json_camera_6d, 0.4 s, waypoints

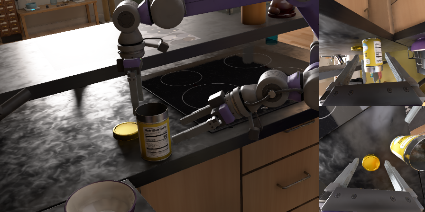R -57 -6 1114, 9 90 42, -6 43 -90, 80. L 54 56 996, -81 40 43, -25 43 -87, 80. Camera 546, -9 -90 -42
{"right": {"position": [-0.057, -0.006, 1.114], "rotation": [0.994, -0.056, -0.091, -0.059, 0.425, -0.903], "gripper": 0.080}, "left": {"position": [0.054, 0.056, 0.996], "rotation": [0.530, 0.812, 0.245, -0.251, 0.426, -0.869], "gripper": 0.080}}

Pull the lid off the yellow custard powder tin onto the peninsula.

{"right": {"position": [-0.059, -0.054, 1.091], "rotation": [0.994, -0.055, -0.091, -0.059, 0.426, -0.903], "gripper": 0.080}, "left": {"position": [0.085, 0.044, 0.981], "rotation": [0.530, 0.812, 0.244, -0.251, 0.425, -0.870], "gripper": 0.080}}
